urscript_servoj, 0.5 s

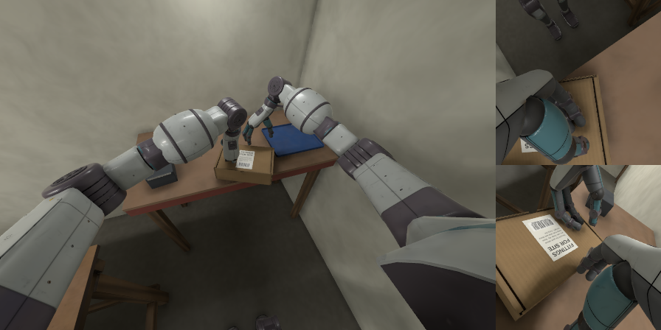R joints 68 35 -42 68 82 -91 -69, 778 -275 112, -1 -12 -99, 0 99 -12, 98, tips 22 -3 154, 31 118 155, 8 114 155. L joints 79 13 -75 87 58 -94 -112, 725 -94 117, 71 -1 -71, 71 -1 71, 17, tips 21 -39 153, 30 -77 155, 6 -76 155. Torso joints 539. Base. Camera 140 -22 665, 64 -19 -75, -28 -96 0
servoj([1.1911, 0.6082, -0.7321, 1.1820, 1.4358, -1.5856, -1.2116]) # right
rq_move(45) # right
set_thumb([0.022, -0.003, 0.154]) # right
set_index([0.031, 0.118, 0.155]) # right
set_middle([0.008, 0.114, 0.155]) # right
servoj([1.3829, 0.2252, -1.3090, 1.5162, 1.0137, -1.6439, -1.9539]) # left
rq_move(219) # left
set_thumb([0.021, -0.039, 0.153]) # left
set_index([0.030, -0.077, 0.155]) # left
set_middle([0.006, -0.076, 0.155]) # left
set_torso([0.539])
set_base([0.000, 0.000, 0.0000])

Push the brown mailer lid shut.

servoj([1.1911, 0.5691, -0.7508, 1.2177, 1.3952, -1.5657, -1.1449]) # right
rq_move(40) # right
set_thumb([0.021, -0.003, 0.154]) # right
set_index([0.030, 0.119, 0.155]) # right
set_middle([0.006, 0.118, 0.155]) # right
servoj([1.3832, 0.2237, -1.3146, 1.5137, 1.0034, -1.6395, -1.9518]) # left
rq_move(213) # left
set_middle([0.005, -0.083, 0.157]) # left
set_base([0.000, 0.000, 0.0002])
